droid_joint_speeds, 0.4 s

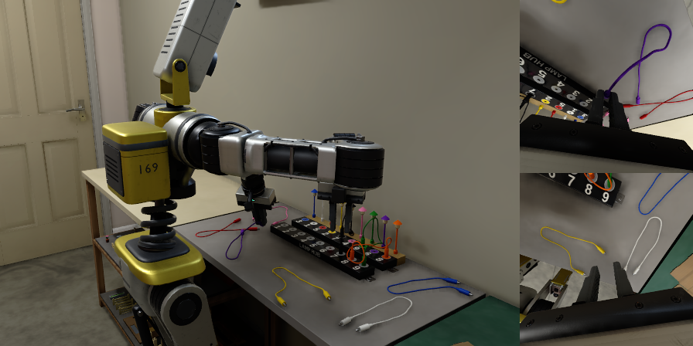R joints 93 68 -98 124 88 -85 20, 355 -263 195, 0 0 -100, 59 -81 0, 25. L joints 67 23 -97 122 47 -104 -48, 341 79 105, 32 21 -92, -54 84 0, 10. Torso joints 472. Base. Camera -415 -1078 643, 53 81 -27, 84 -55 -1

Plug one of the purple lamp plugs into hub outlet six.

[0.00, 0.00, 0.00, 0.00, 0.00, 0.00, 0.00, 0.78, 0.05, -0.28, 0.15, -0.39, 0.49, 0.10, 0.51, 1.00, -0.001, 0.000, 0.000, 0.000]
